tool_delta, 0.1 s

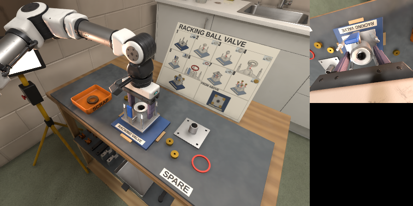R -30 410 397, 0 100 0, -81 0 58, 69. Camera 504, 3 69 73, 100 -5 0

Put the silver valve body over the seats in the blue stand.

R500500500500500500505
